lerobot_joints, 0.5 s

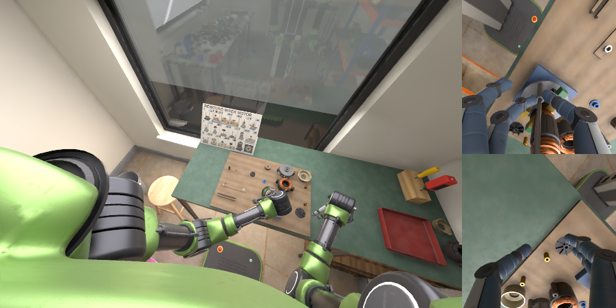R joints 20 -5 104 -17 -65 -153, 454 -388 108, -3 2 -100, -71 71 4, 58, tips 0 -21 145, 12 48 147, -12 61 146. L joints -52 5 93 -37 -91 -100, 394 -86 111, -2 -5 -100, 87 50 -4, 25, tips 0 13 145, 12 -49 147, -12 -8 146. Torso joints 802. Base. Camera 101 19 947, 54 17 -82, 29 -96 0
{"right_j1.pos": 20.2, "right_j2.pos": -4.8, "right_j3.pos": 104.1, "right_j4.pos": -16.7, "right_j5.pos": -64.8, "right_j6.pos": -152.8, "right_grip.pos": 46, "right_thumb_x.pos": 0.0, "right_thumb_y.pos": -20.7, "right_thumb_z.pos": 145.0, "right_index_x.pos": 11.5, "right_index_y.pos": 47.6, "right_index_z.pos": 146.8, "right_middle_x.pos": -11.5, "right_middle_y.pos": 61.1, "right_middle_z.pos": 146.4, "left_j1.pos": -52.2, "left_j2.pos": 5.5, "left_j3.pos": 93.1, "left_j4.pos": -36.9, "left_j5.pos": -90.6, "left_j6.pos": -100.4, "left_grip.pos": 20, "left_thumb_x.pos": 0.0, "left_thumb_y.pos": 13.3, "left_thumb_z.pos": 144.7, "left_index_x.pos": 11.5, "left_index_y.pos": -49.0, "left_index_z.pos": 146.8, "left_middle_x.pos": -11.5, "left_middle_y.pos": -8.3, "left_middle_z.pos": 145.9, "t1.pos": 802.0, "forward.pos": 0.0, "left.pos": 0.0, "turn_left.pos": 0.0}

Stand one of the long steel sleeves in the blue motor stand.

{"right_j1.pos": 20.1, "right_j2.pos": -4.8, "right_j3.pos": 104.1, "right_j4.pos": -16.8, "right_j5.pos": -64.8, "right_j6.pos": -152.8, "right_grip.pos": 46, "right_thumb_x.pos": 0.0, "right_thumb_y.pos": -20.7, "right_thumb_z.pos": 145.0, "right_index_x.pos": 11.5, "right_index_y.pos": 47.9, "right_index_z.pos": 146.8, "right_middle_x.pos": -11.5, "right_middle_y.pos": 60.9, "right_middle_z.pos": 146.4, "left_j1.pos": -52.1, "left_j2.pos": 5.4, "left_j3.pos": 93.0, "left_j4.pos": -36.9, "left_j5.pos": -90.5, "left_j6.pos": -100.4, "left_grip.pos": 28, "left_thumb_x.pos": 0.0, "left_thumb_y.pos": 20.9, "left_thumb_z.pos": 143.1, "left_index_x.pos": 11.5, "left_index_y.pos": -48.7, "left_index_z.pos": 147.0, "left_middle_x.pos": -11.5, "left_middle_y.pos": -13.3, "left_middle_z.pos": 144.9, "t1.pos": 802.0, "forward.pos": 0.0, "left.pos": 0.1, "turn_left.pos": 0.0}
